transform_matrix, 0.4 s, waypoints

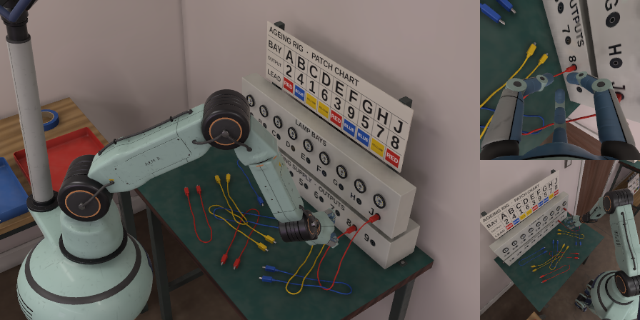R 562 -223 878, 70 26 -66, 61 -70 37, 25, tips 0 -20 146, 18 11 147, -17 10 147. Base. Camera -317 -1074 2090, 44 64 -63, 82 -57 0
matrix: 0.366 0.614 0.699 0.562 0.667 -0.697 0.263 -0.223 0.649 0.370 -0.665 0.878; gripper: 0.025; thumb: 0.000 -0.020 0.146; index: 0.018 0.011 0.147; middle: -0.017 0.010 0.147
base: 0.000 0.000 0.000

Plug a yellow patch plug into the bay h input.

matrix: 0.282 0.746 0.603 0.583 0.749 -0.564 0.348 -0.199 0.600 0.353 -0.718 0.813; index: 0.018 0.010 0.147
